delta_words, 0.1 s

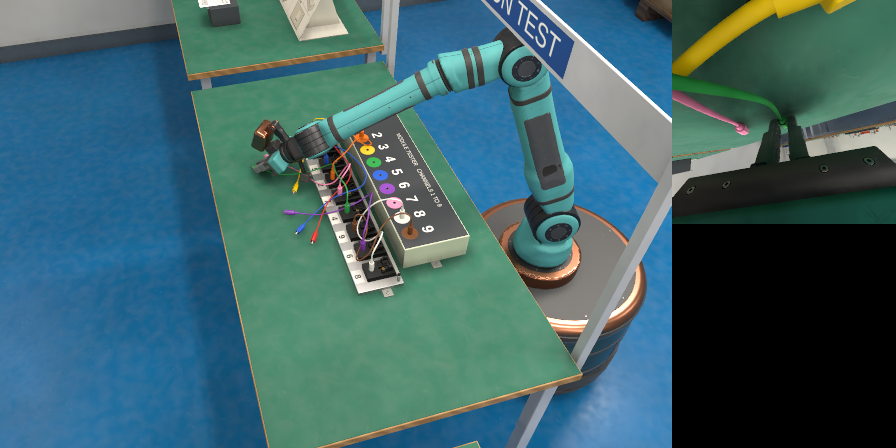R -220 1147 1327, -72 64 27, -36 0 -93, 12. Base. Camera 1962, 0 72 69, 100 0 0

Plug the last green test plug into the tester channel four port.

R up 4 tipaway 0 close 12 B500500500
